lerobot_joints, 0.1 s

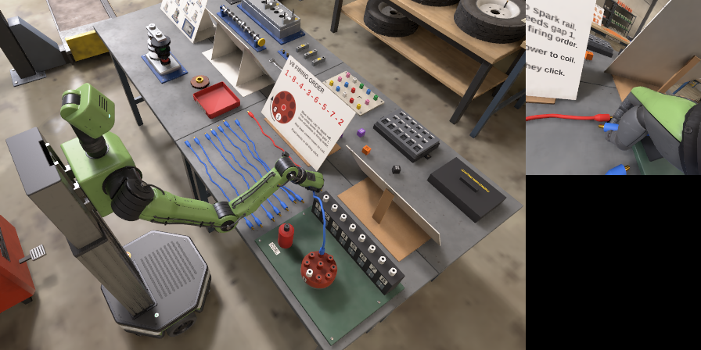R joints 42 15 78 -82 28, 689 -307 853, 11 8 -99, 85 -53 6, 3, tips 15 34 123, 16 59 124, 7 45 63, -10 42 56. Torso joints 599. Base. Camera 46 -890 2113, 33 48 -81, 82 -57 0
{"j1.pos": 42.4, "j2.pos": 14.9, "j3.pos": 77.9, "j4.pos": -81.7, "j5.pos": 27.9, "grip.pos": 3, "thumb_x.pos": 15.3, "thumb_y.pos": 34.2, "thumb_z.pos": 122.8, "index_x.pos": 15.9, "index_y.pos": 58.6, "index_z.pos": 123.9, "middle_x.pos": 6.7, "middle_y.pos": 45.2, "middle_z.pos": 63.3, "ring_x.pos": -10.0, "ring_y.pos": 42.3, "ring_z.pos": 56.3, "t1.pos": 598.6, "forward.pos": 0.0, "left.pos": 0.0, "turn_left.pos": 0.0}

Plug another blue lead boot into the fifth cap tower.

{"j1.pos": 41.6, "j2.pos": 14.8, "j3.pos": 77.9, "j4.pos": -80.7, "j5.pos": 28.1, "grip.pos": 0, "thumb_x.pos": 20.5, "thumb_y.pos": 68.8, "thumb_z.pos": 104.8, "index_x.pos": 23.5, "index_y.pos": 24.0, "index_z.pos": 103.8, "middle_x.pos": 6.6, "middle_y.pos": 45.2, "middle_z.pos": 63.2, "ring_x.pos": -10.0, "ring_y.pos": 42.3, "ring_z.pos": 56.3, "t1.pos": 598.7, "forward.pos": 0.1, "left.pos": 0.0, "turn_left.pos": 0.0}
